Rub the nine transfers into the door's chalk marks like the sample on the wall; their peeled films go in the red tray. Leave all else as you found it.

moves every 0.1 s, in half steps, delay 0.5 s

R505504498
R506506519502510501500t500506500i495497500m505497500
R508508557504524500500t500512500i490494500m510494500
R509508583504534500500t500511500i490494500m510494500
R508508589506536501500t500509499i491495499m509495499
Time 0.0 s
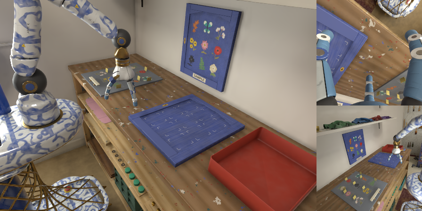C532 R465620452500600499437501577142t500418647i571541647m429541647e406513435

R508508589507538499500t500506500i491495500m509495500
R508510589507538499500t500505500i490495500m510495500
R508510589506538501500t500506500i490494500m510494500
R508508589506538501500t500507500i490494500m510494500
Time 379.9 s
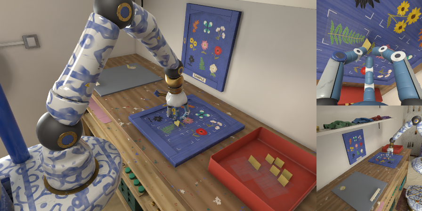C532 R525638440513599511580483558012t500486647i512507646m487507647e473525389

R509526487t500502500i497498499m503498499
R519518474t500496502i504502503m496502503
R528508461t500499501i500500501m500500501
R528506456t500496502i503501502m497502502
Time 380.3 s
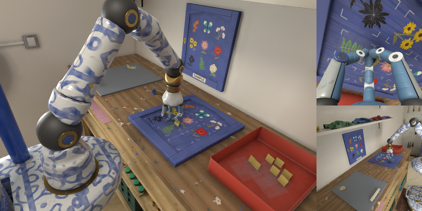C532 R518644441500600501581500558000t500492644i507504643m494504644e476529394

R505506471t500496502
R476508494t500495503i502502502m496502503
R463508521i502502502
R463508534t500495503m496502503
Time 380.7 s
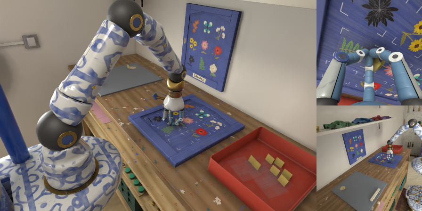C532 R521646436499600501581500558002t500492645i508505645m493504645e479530393

R470510518i502501501m497502502
R482510488500500500500t500496502
R503510465i502500501
R518512455
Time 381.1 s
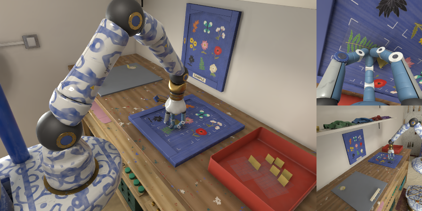C532 R519646434500600501581500558005t500490646i509506646m491505646e478529392

R509512462t500496502
R489512478m496501501
R471510507
R464510528
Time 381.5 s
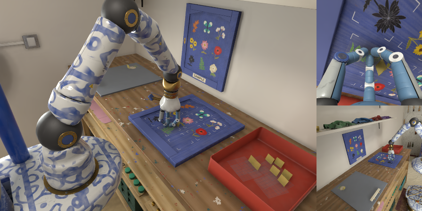C532 R516645434500600501581500558007t500489647i510506647m491506647e476528392

R464512524t500495501i501500500
R471512503
R495512477
R517508461t500496502m499500502
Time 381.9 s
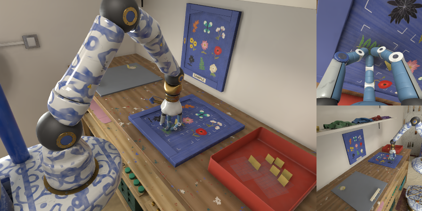C532 R515645430500600501581500558007t500489647i510506647m489506647e475526390

R527500460t500501500i497498499m502498499
R522492469t500507497i491495495m507495496
R511492483t500512494i486493492m513493492
Rt500500501i502502501m498501501
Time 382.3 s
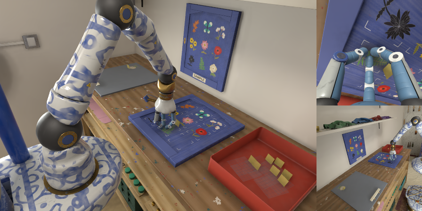C532 R510646431500600501581500558008t500488646i510506646m490506646e473525390

R501500498t500497502
hold
R501498503t500496500i505503501m496503501
R513486518t500491500i508505501m493505501
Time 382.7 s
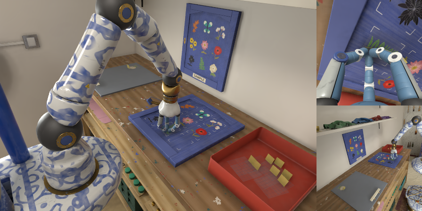C532 R514644425499600501581500558000t500492645i506503644m493503644e474524386

R526472535i508504500m493504500
R534470546m495503500
R537474550
R540484552
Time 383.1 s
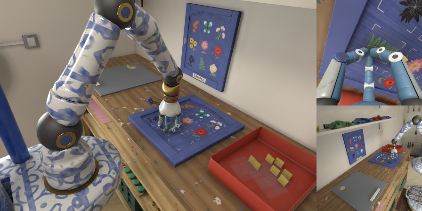C532 R515643426499600500581500558009t500487647i511506646m489506646e474524386

R539494549
R527500531
R510502510
hold
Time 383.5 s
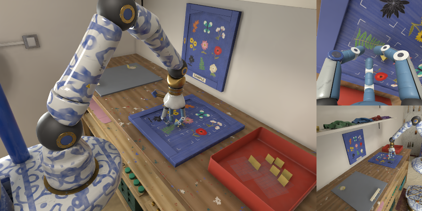C532 R522637435499600500581500558023t500480647i517510646m483510647e475526389

R500502500
R502506501
R506518497
R512534491
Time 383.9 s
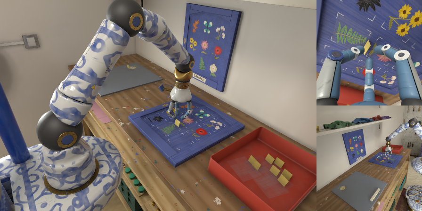C532 R526636440499600500581501558024t500480647i517510646m483510647e479530393

R508540490
R500538496
R496524498
R498510499
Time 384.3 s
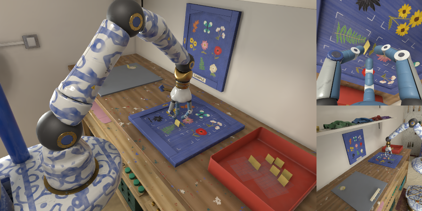C532 R527638440500600500581500558024t500480647i517510646m483510647e479530393

hold
hold
R496502498500498500500t500503500i498499500m502499500
R496504495t500505500i496498500m504498500
